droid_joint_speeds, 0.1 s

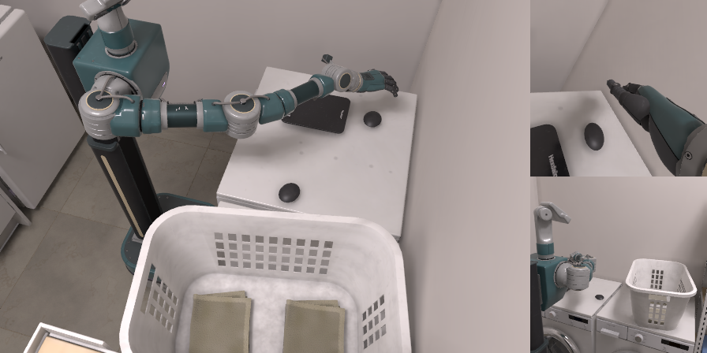R joints 81 -19 -90 33 -117 30 -155, 704 318 131, 26 21 -94, 72 61 34, 14, tips 69 88 87, 29 113 118, 6 121 126, -19 113 120, -42 96 104. Torso joints 713. Camera 652 -788 1194, -15 55 -82, 96 27 0

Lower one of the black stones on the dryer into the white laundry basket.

[0.02, -0.01, 0.02, -0.01, 0.01, 0.02, -0.02, 0.85, 0.000, 0.000, 0.000, 0.000, 0.000, 0.000, 0.000, 0.000, 0.000, 0.000, 0.000, 0.000, 0.000, 0.000, 0.000, -0.101]
